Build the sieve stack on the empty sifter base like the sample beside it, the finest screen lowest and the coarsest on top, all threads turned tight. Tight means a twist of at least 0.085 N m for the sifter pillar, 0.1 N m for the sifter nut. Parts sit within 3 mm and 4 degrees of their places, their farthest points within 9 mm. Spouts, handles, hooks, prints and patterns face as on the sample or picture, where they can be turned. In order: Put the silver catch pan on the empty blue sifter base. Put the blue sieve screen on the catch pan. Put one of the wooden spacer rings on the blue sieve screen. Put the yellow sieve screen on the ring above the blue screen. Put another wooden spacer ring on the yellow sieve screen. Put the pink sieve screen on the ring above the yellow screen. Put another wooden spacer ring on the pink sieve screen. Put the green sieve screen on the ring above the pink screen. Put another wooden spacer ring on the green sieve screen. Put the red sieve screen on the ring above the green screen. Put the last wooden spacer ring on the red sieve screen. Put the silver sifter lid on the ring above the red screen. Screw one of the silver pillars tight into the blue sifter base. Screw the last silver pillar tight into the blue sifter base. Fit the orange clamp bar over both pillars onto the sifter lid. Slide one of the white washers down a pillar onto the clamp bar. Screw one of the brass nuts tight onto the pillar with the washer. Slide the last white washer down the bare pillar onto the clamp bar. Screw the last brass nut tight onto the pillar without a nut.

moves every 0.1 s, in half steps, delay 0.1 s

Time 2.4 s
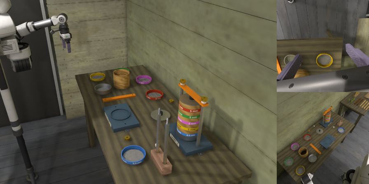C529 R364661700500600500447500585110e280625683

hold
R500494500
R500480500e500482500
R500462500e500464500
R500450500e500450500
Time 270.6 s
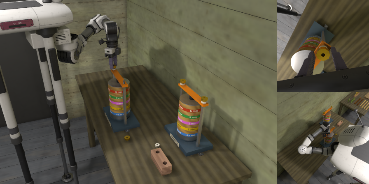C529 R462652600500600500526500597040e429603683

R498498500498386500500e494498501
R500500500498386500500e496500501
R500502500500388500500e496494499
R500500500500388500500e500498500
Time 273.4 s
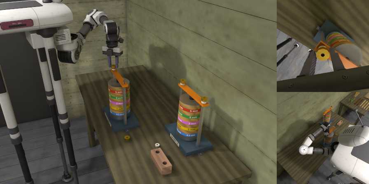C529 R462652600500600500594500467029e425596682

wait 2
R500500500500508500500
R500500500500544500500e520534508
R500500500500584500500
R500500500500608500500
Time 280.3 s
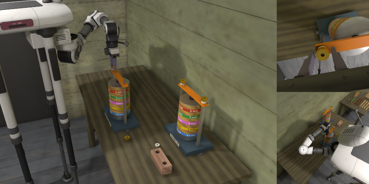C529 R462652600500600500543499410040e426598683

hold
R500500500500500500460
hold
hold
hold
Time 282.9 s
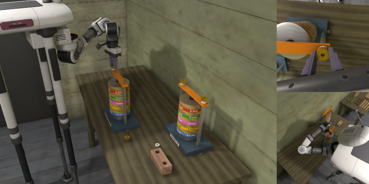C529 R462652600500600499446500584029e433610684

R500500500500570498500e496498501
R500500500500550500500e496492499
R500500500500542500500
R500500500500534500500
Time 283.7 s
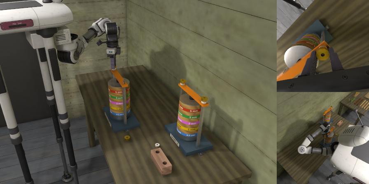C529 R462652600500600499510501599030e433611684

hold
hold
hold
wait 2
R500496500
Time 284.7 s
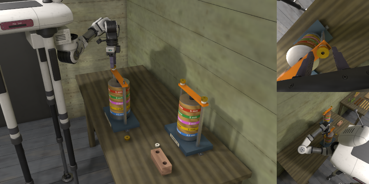C529 R462649600500600499511501599046e433610684

R500466500
R500478500
hold
hold
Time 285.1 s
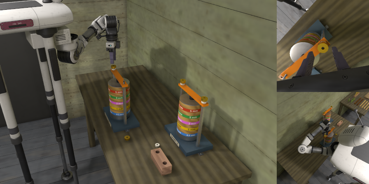C529 R462642600500600499511501599046e434607683

hold
B499499500
B496496500
B492492500
B487487500
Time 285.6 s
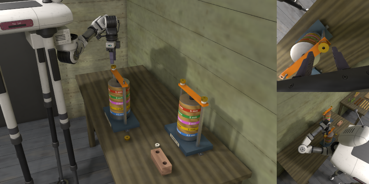C529 R462643599500600499511501599046e433607682

B482482500
B477477500
B474474500
B470470500
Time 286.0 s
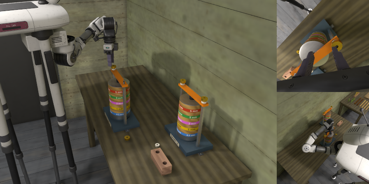C529 R459643589500600499511501599046e431607673

B467467500
B463463500
B460461500
B458458500
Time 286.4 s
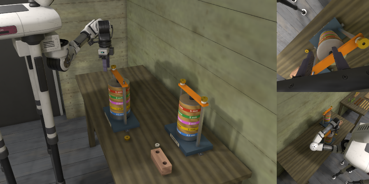C529 R455643570500600499511501599046e427607655

B456456500
B454454500
B453454500
B452453500
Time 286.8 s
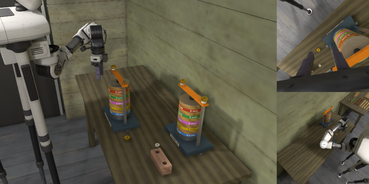C529 R449643545500600499511501599046e421607631

B452453499
R500500500 B452452499
B453453500
B455454500
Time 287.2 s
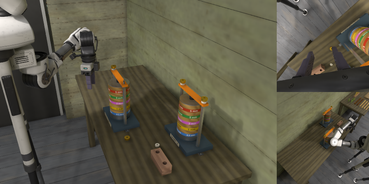C529 R442642518500600499512501599046e415607604

B456456500
B458458500
B460461500
B463464500
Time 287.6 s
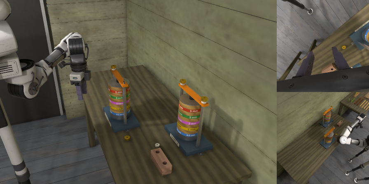C529 R437642494500600499512501599046e409607580

B466467500
B470470500
B474473500
B478477500
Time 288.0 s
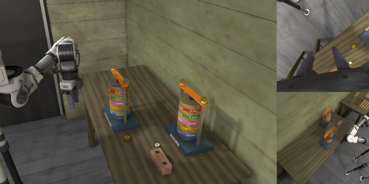C529 R432642476500600499512501599046e404607561

B482482500
B486487500
B491491500
hold
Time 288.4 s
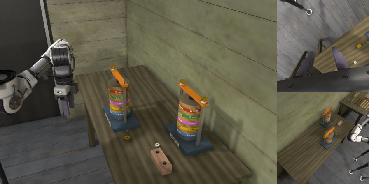C529 R430642467500600499512501599046e402607550

hold
hold
hold
hold
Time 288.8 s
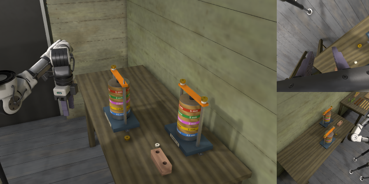C529 R430643466500600499512501599046e402607549

hold
hold
R502484501e485474499
R512474506500496500496e474456496
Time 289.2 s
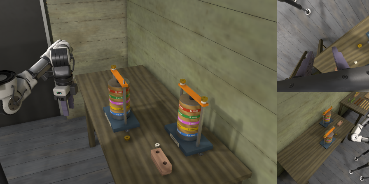C529 R430642466500600499512501599046e402607549

R537494518500488500500e477470499
R565530530500480500500e493506506
R583558538500476500500e504526507
R588570541500474500500e510532506
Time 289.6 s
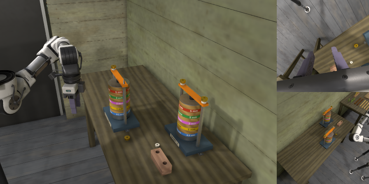C529 R439644470499600499502501600042e398602549

R588574541500474500500
R588574541500474498500
R588574541500474498500
R588574541501474498500
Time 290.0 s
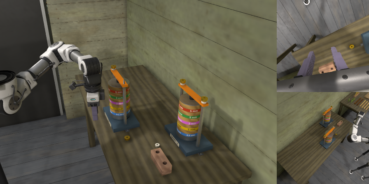C529 R456658479499600499484501599042e401609550

R587574539500472498500
R588574541500472498500
R588574541500474500500
R588574541502474500500
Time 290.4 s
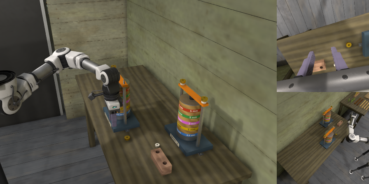C529 R473673487499600499466501594042e406616549

R589576539501474498500
R590576541500474498500
R590574541500474498500
R589574539500472498500
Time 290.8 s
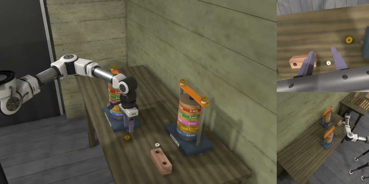C529 R490688496499600499450501587042e414624545

R589574539500472498500
R587576539500474500500
R587576539500474500500
R587576539501474498500
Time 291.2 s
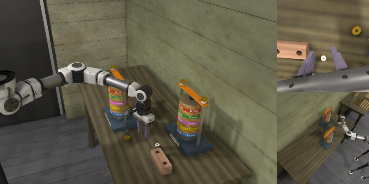C529 R507703504499600499435500576042e423632538

R585572538501474498500
R577568531500476498500
R552560521500484500500
R527548510
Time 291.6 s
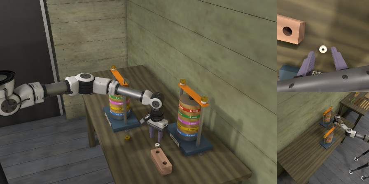C529 R523718512499600499423500564042e434641526

R511528502501498498500
hold
hold
hold
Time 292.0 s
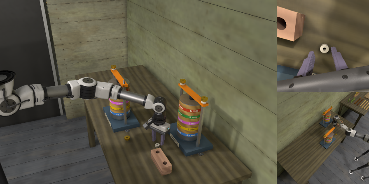C529 R525722513500600499422500563042e437645521

R499512502
R495526505
R495534505
R499530502
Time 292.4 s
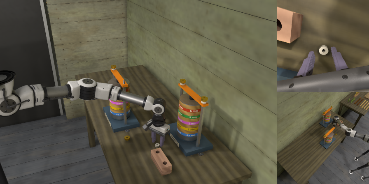C529 R524726513500600499422500563042e437646521

R500520500
hold
hold
R500500500500500500460
R500500500500500500460
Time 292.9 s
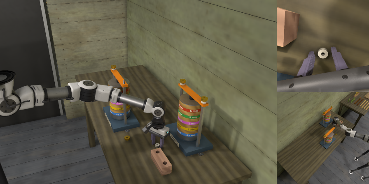C529 R524729513500600500422500563042e437648520

R500500500500500500460
R500500500500500500462
hold
hold
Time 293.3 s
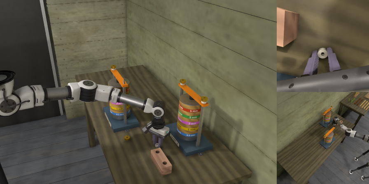C529 R524729513500600500422500563023e437648521

R500498500
R500484500
R500464500
R500434502
R499410502
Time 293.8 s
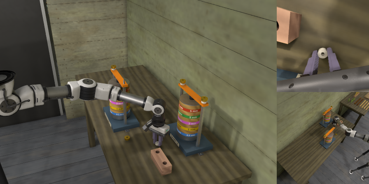C529 R524724513500600500422500563023e437646521

R495392505
R490388509
R483386516
R476388522
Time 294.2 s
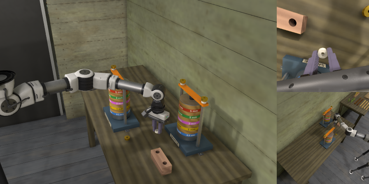C529 R523703515500600500422500563023e435636526

R468392530
R461398536
R455404543
R448408549
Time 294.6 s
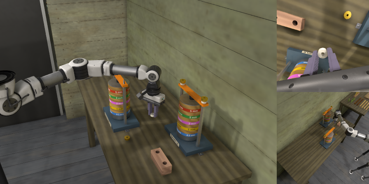C529 R517682521500600500422501562023e428624533

R441416555
R436424558
R433430563
R429432566
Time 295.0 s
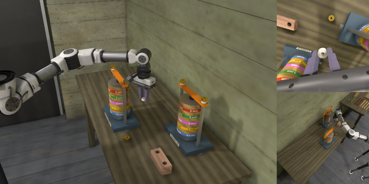C529 R504665532500600499422501562023e417615542

R429434566
R429436566
R431436565
R434442562
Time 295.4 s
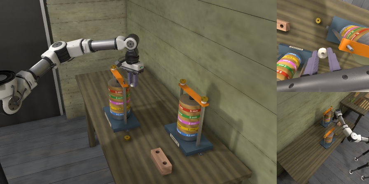C529 R490652545500600499422501562023e403609549

R446462550
R459486536
R478506520
R494514508
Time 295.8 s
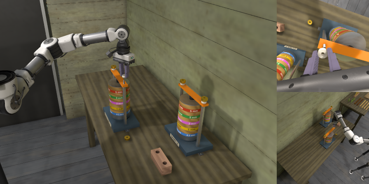C529 R480645554500600499422501562023e392605552

R500518500
R502516500
R500510500
hold
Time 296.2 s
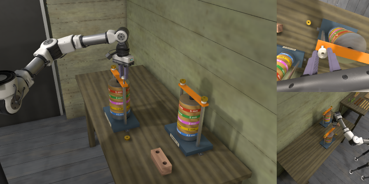C529 R479648555500600499422501562023e391607553

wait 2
R502502500
R501504498
R500508498
R500512500
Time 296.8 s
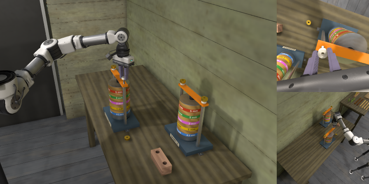C529 R480649555500600499422501562023e391607553

R500514500
R500514500
R500510500
hold
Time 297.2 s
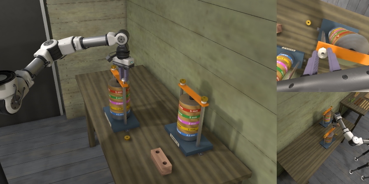C529 R480651554500600499422501562023e391608553

R500500500
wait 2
R500510500
R500518500
R500522500
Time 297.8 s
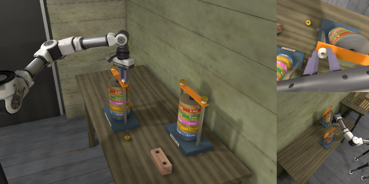C529 R480652554500600499422501562023e391609553

R500516500500500500515
R500510500
hold
hold
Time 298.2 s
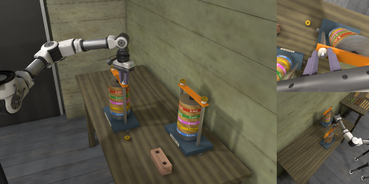C529 R480656554500600499422501562031e391610554

R500498500
R500486500
R500470500
R500456498500496500500
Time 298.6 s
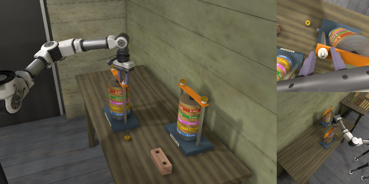C529 R480655554500600499422501562038e391610554

R500456492500490500510
R503476485500478500500
R503500479500468500500
R502520475500462502500
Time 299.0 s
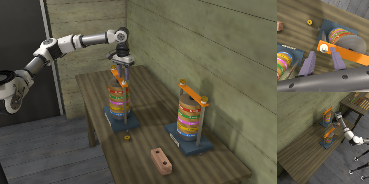C529 R480647553500600499417501556038e391606553

R502528473500460502500
R504532472500460500500
R502534475500460500500
R503534477498460500500
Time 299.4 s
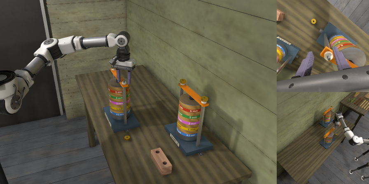C529 R480652548500600500405500532048e392606553

R502534475498462500500
R504536474500462500500
R504538474500462500500
R504540474500462500500
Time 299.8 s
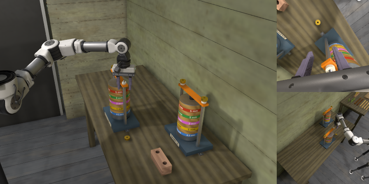C529 R481659543500600499400500505048e392608553

R502542475500462500500
R502544475500460500500
R502548475500460500500
R502552475500462500500
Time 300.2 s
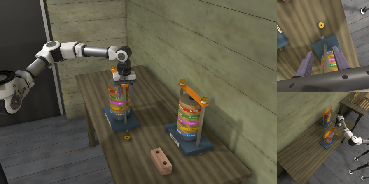C529 R482668538500600499402500478048e393610553

R504556474500462500500
R504562474500462500500
R502570475500460500500e509536504
R502582475498462500500e511542504
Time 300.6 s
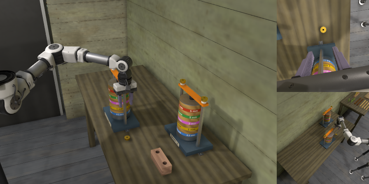C529 R482679532500600500412499453048e395614553

R503594477498464500500
R503604479500468500500
R502608483500474500500
R502606489500484498500
